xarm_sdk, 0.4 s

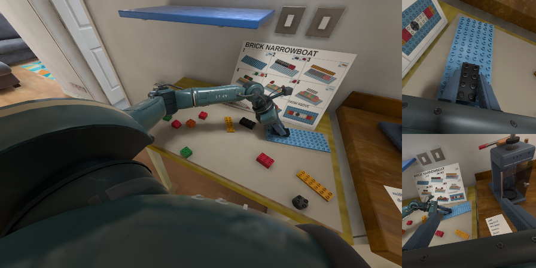R 346 -274 388, 87 33 -38, 34 -94 -5, 110. L 587 61 46, 32 -65 -68, -90 -44 0, 30. Base. Head 41 47. Camera 89 53 423, 51 45 -73, 66 -75 0
right.set_servo_cartesian([346.2, -273.7, 387.6, -172.4, -67.7, 12.6])
right.set_gripper_position(850)
left.set_servo_cartesian([587.1, 61.5, 45.6, 179.9, -46.8, -63.8])
left.set_gripper_position(232)
base.move(0.0, 0.0, 0.0)
head.move(41.2, 46.9)

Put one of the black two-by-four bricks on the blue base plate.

right.set_servo_cartesian([346.3, -273.7, 387.5, -172.4, -67.8, 12.6])
left.set_servo_cartesian([586.4, 62.0, 25.4, 180.3, -45.6, -64.1])
left.set_gripper_position(2)
base.move(-0.1, 0.1, 0.0)
head.move(41.0, 46.9)
